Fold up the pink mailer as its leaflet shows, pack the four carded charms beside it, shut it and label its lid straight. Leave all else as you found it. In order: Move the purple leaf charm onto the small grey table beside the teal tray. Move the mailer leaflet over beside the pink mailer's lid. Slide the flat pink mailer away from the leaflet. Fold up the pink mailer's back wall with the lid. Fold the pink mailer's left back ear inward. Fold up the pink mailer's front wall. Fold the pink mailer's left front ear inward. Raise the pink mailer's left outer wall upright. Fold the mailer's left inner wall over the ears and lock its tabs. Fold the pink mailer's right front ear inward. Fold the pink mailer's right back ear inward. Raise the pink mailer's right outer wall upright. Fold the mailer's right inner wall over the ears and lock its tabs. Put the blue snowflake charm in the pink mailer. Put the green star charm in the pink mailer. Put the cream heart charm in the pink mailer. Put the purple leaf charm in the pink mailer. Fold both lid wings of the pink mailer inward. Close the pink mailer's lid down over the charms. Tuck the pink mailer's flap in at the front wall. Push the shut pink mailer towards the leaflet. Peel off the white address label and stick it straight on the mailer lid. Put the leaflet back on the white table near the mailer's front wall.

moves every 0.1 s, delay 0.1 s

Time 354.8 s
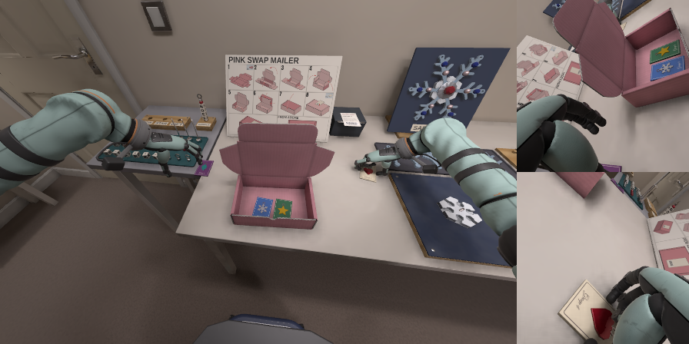C549 R591618347500600500407500538029t513511591i513568592m505536562e608573269 L449583326500600500416500446067t512501605i518421605m503421605e375554267

Rt500502500i500496499m500500498
Rm500500497
R500497499t500504499i501495499
R500495499m500500497
R500493498t500505499i501494499
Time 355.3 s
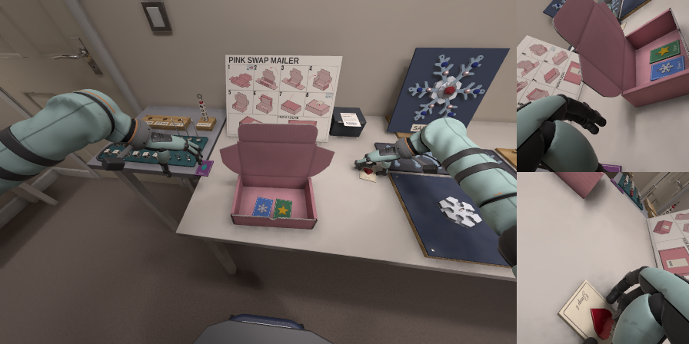C549 R591617347500600500407500538028t513511591i513567591m505536560e608573269 L449583326500600500416500446067t512501605i518421605m503421605e375554267

R500491498m500500497
R500489499t500505499i501492499
R499489499
R499489498t500506499i501491498m500500498
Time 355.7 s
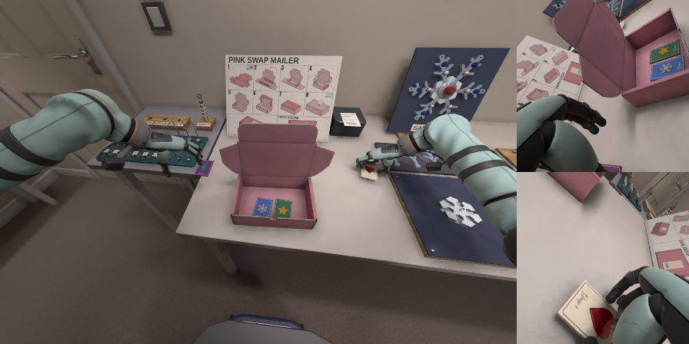C549 R591614347500600500407500538028t513512591i513568592m505537557e609572268 L449583326500600500416500446067t512501605i518421605m503421605e375554267

R500487498
R500484499
R500481499i501492498m500501498
R500477499
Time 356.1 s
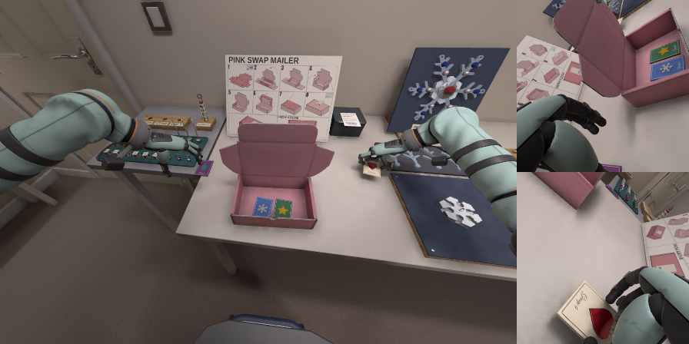C549 R591609347500600500407500538028t513511591i513568592m505537555e610569268 L449583326500600500416500446067t512501605i518421605m503421605e375554267

R500476498
R499484499
R500493499
hold
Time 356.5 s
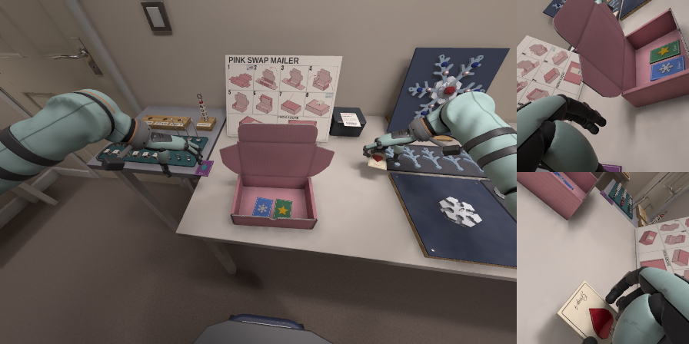C549 R591601347500600500407500538028t513511591i513568592m505538553e611565269 L449583326500600500416500446067t512501605i518421605m503421605e375554267

hold
R497478494
R493459487
R485468472500499500500
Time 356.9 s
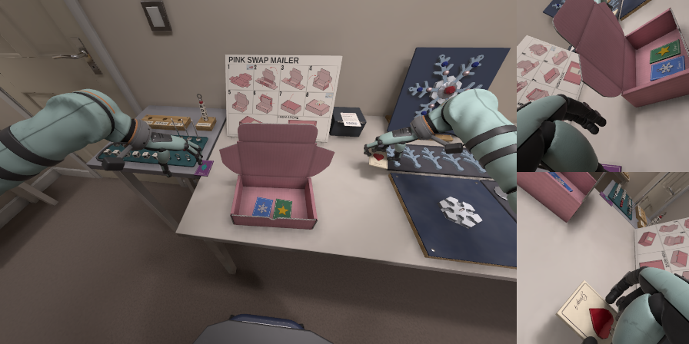C549 R591597346500600500407500538028t513511591i513568592m505538553e612564268 L449583326500600500416500446067t512501605i518421605m503421605e375554267

R477486458500498500500
R474496452500497500500
R473499451499497501500
R470501454499497501500
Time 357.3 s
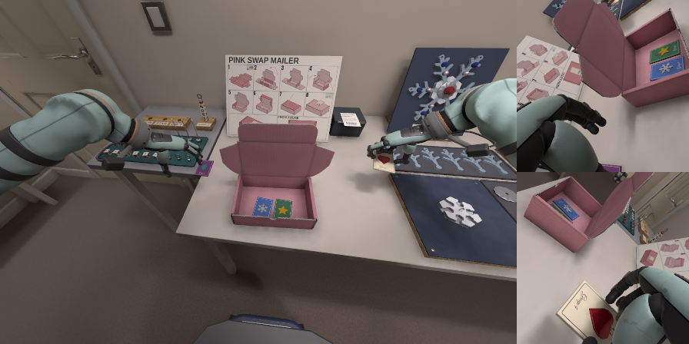C549 R582589331501600501407501536028t513511591i513568592m505538553e622562256 L449583326500600500416500446067t512501605i518421605m503421605e375554267

R465501459499497501500
R457501472499497501500
R450502485499497501500
R447502494499496501500
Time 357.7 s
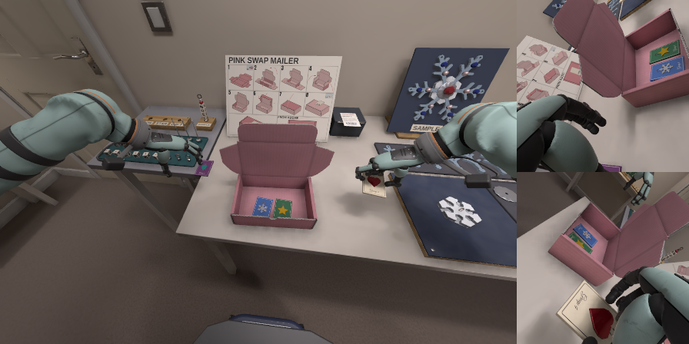C549 R564590314501600500405501531028t513511591i513568592m505538553e624562251 L449583326500600500416500446067t512501605i518421605m503421605e375554268

R445501497
R445501497500497501500
R446501497500497501500
R446501497500497500500
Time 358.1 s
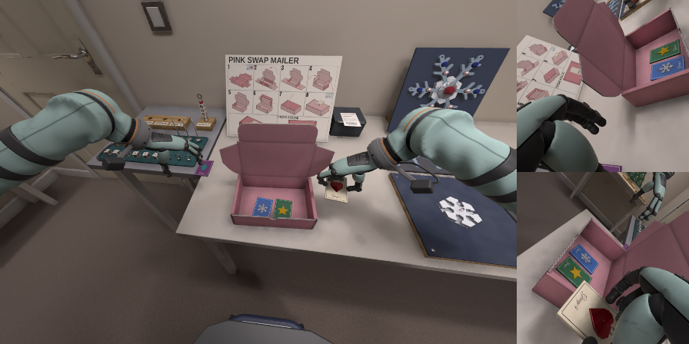C549 R543591313500600499404501527028t513511591i513568592m505538553e618565261 L449583326500600500416500446067t512501605i518421605m503421605e376554267

R446502497501497500500t499506498
R446502498501498501500
R446503498500498501500
R449511498500498501500
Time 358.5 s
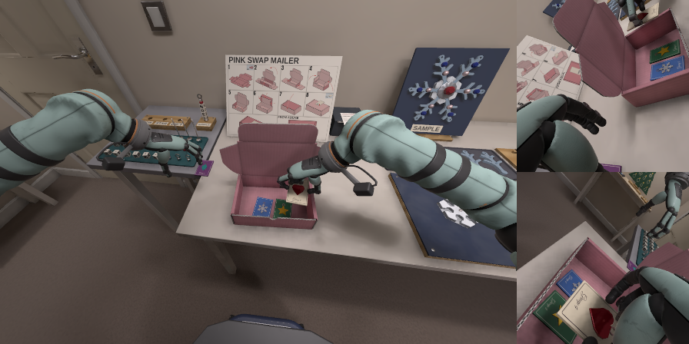C549 R519592312501600500403501523028t513512591i513568592m505538553e604567275 L449583326500600500416500446067t512501605i518421605m503421605e376554267

R456520499
R472529500e475526504
R488535500e487530495
R497534499
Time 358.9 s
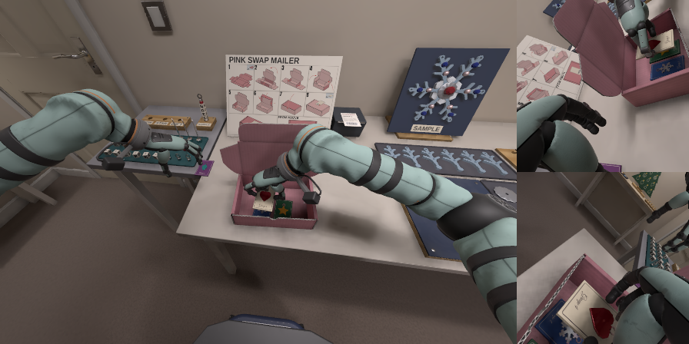C549 R501601312501600499402501521028t513512591i513568592m505538553e589574282 L449583326500600500416500446067t512501605i518421605m503421605e376554267

R501529499
R501520499
R500510499
R501503499
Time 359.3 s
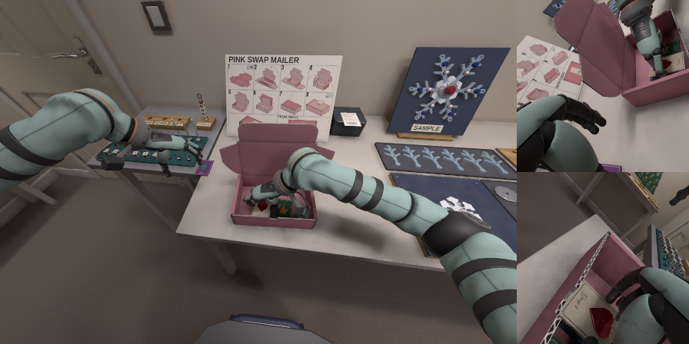C549 R500614312500600499402500521028t513512591i513568592m505538553e588583278 L449583326500600500416500446067t512501605i518421605m503421605e376554267

hold
hold
hold
Lt500501500i499499500m500505499
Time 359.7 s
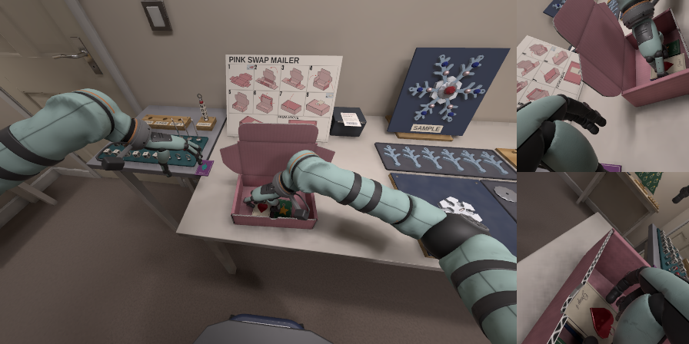C549 R500615312500600500402500522028t513512591i513568592m505538553e588583278 L449583326501600500416500446067t512501605i518421605m503421605e376554267

Lt500504500i498495500m500523492
Lt500507499i496492499m501536478
Lt500508499i496492499m502536466
Lt500506499m502522465
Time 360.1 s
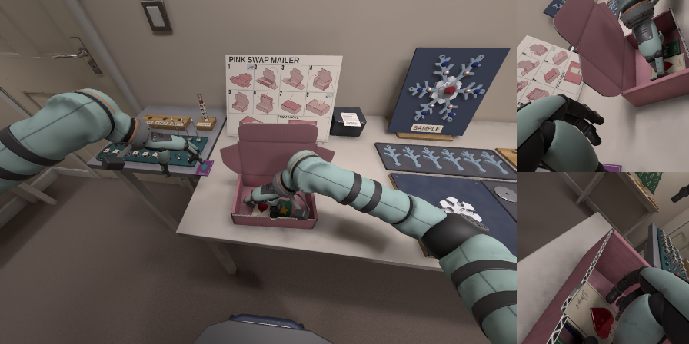C549 R500615312500600500402500522028t513512591i513568592m505538553e588583278 L449583326501600500416500446061t512505604i515414605m504449593e376554267

hold
hold
Lm500501496
Rt499504499i501493498 L501499501500501500500t501498501i500503501
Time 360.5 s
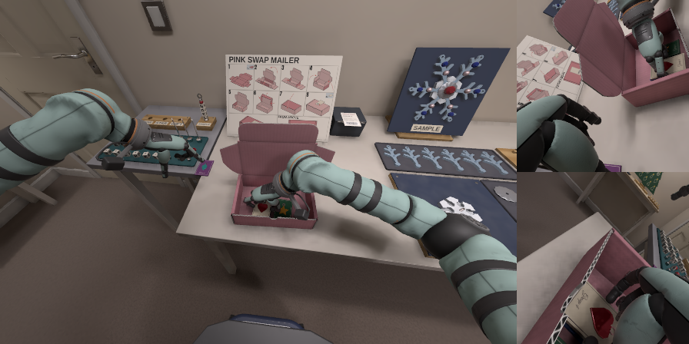C549 R500615312500600500402500522028t513512591i513568592m505538553e588583278 L449583326501600500416500446060t512510603i513413604m505463564e376554267

Rt499501500i500498500 L500501510500508500500t501493501i500508499m500500499
R501498499t500499500i500501500 L499503521500515500500t501490498i500511494
R500496499t500499500i500502500 L499503526500518500500t500488494i500506497
R500495500t500498500i500503501 L500504526501519500500i500503494
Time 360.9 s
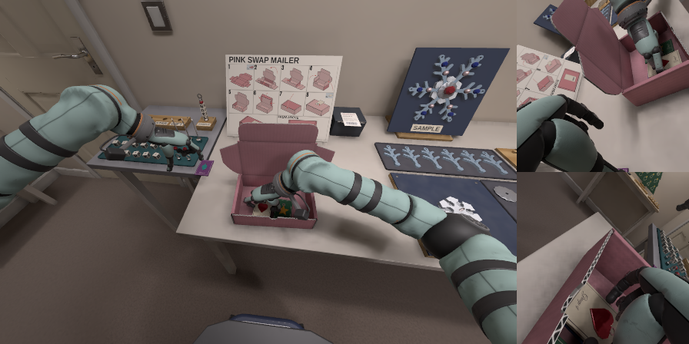C549 R500614312500600500402500522029t513511591i513569592m505538553e588583278 L449584334501600499407500463046t513502603i513424601m505464562e381559274

R501494499t500496502i500504503 L499503525501519501500t500491501i500506501m500500499
R501494498t500493506i500505507m500499504 L499503525501519501500t502512502i500501498m500500501
R501493498i499505505m500499506 L499504525501518500500t502509499i500500498m500500501
R501490499m500499506 L499506525501518500500t499506494
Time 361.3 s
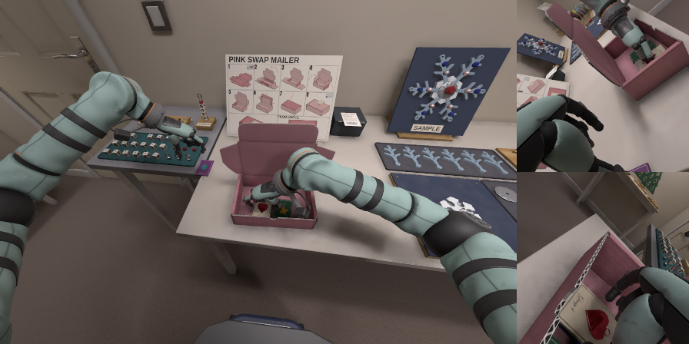C549 R500613312500600500402500522036t513507595i513574597m505537555e588582279 L448587344501600499401501488038t514496606i513427601m505463562e389562282

R501478499t500498502m500500505 L499514525501518501500t499501495
R503466498m500500504 L500525522501516501500t499497494
R509460498 L500538513501510501500t500489500i500511499m500500498
R516459498 L500544504t500501499i500499500m500500499
